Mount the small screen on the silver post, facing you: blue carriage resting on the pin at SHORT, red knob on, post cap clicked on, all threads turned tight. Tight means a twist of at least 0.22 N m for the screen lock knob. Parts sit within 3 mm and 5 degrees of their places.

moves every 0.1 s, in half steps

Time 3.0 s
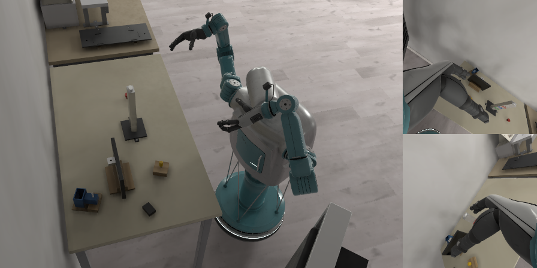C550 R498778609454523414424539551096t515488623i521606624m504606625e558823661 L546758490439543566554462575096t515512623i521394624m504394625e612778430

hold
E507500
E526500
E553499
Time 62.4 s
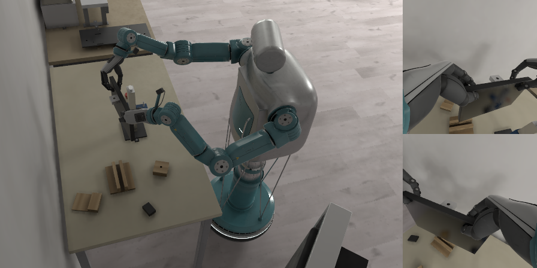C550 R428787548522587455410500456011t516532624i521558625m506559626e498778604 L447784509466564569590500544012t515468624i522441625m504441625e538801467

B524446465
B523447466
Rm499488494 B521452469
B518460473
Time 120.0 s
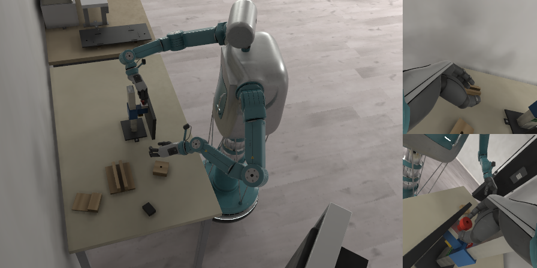C550 R453848589509599486556483419024t515520624i515573625m507543574e492801654 L476846514445557561575500566030t516476624i521430625m504431625e579813458

R500500500502464500500t500505500i500495500
Ri500495500
R500502502502500502500t500504500i500495500
Rt500504500i500499500
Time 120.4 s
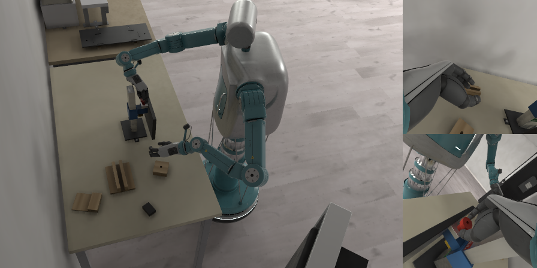C550 R453848589510599488564484424017t515524624i515569626m507543574e490799646 L476846514446557562575500566030t516476624i521430625m504431625e579813458

R500500500500504500500t500504500
R500500502500508500500t500504499i501493498
R500502502500526500500t501514496i502482495m500500497
R500502500500550500500t503524492i504473491
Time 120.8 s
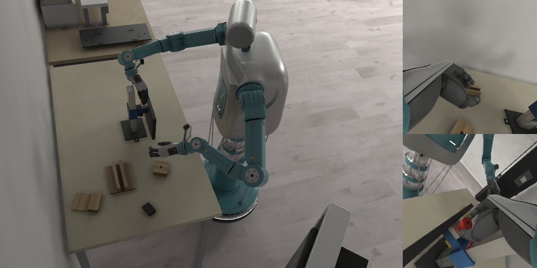C550 R453848589508599487552485416014t514527624i515567625m507543573e491801651 L476846514446557562575500566030t516476624i521430625m504431625e579813458

R500500502500574500500t504528490i505471489m500500497e532526602
R501500504500590500500t504528490i505471489m500500497
R505502503500590500500m500500497
R505500503500588500500t510527490i495471487m500500497
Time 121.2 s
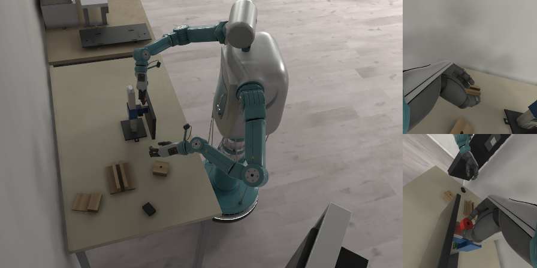C550 R454848590499599486493486401012t512527624i515566625m507544569e499805672 L476846514446557562575500566030t516476624i521430625m504431625e579813458

R500502500498584500500t509528490i505474490m500500497
R502502498498580500500t507523492i504479492m500500497e527514532
R504502497498578500500t505519494i502483494m500500497
R503502495498584500500t505516495i500485495m500500497
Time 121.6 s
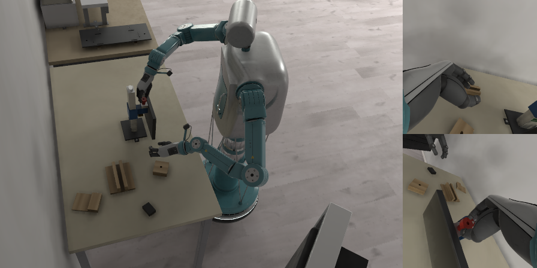C550 R454848590491599488438485423013t514526624i516566625m507544565e504807679 L476846514446557562575500566030t516476624i521430625m504431625e579813458

R503502495500590502500t505515496i501486496m500501498
R501500496500596502500i502487496m500501498
R499500494498598502500t505518495i502484495
R499500494498600500500t505520494i503483494
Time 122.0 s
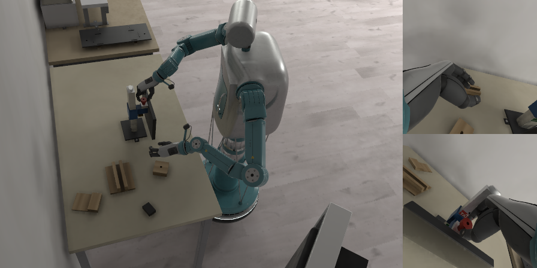C550 R454848590485599496403485481014t515526624i515565625m507545563e505818668 L476846514446557561575500566030t516476624i521430625m504431625e579813458

R499500496500596500500t505522493i503481494
R499500496502582502500t505524493i503480494
R499500496502562502500t504517495i502486496e492504420
R497500496502536500500t501505499i501496499
